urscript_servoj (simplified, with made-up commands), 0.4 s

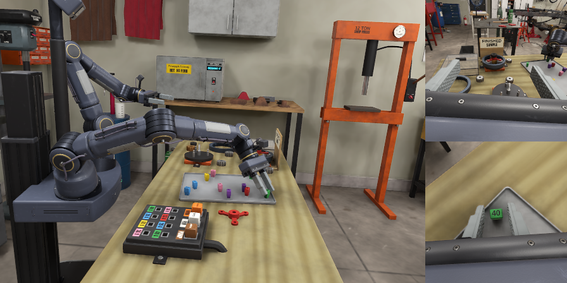R joints 10 64 39 55 84 -73 86, 729 -260 32, 44 -47 -77, -73 -68 0, 35. L joints 44 -29 -1 140 89 60 49, 361 272 265, 94 -34 -7, -35 -94 -6, 110. Torso joints 410. Base. Camera 411 -1292 472, 11 96 -25, 99 -10 5
right: servoj([0.1686, 1.1216, 0.6763, 0.9644, 1.4672, -1.2665, 1.4951])
right: rq_move(175)
left: servoj([0.7698, -0.5031, -0.0104, 2.4463, 1.5608, 1.0545, 0.8540])
left: rq_move(0)
set_torso([0.410])
set_base([0.000, 0.000, 0.0000])

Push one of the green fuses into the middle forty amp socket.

right: rq_move(255)
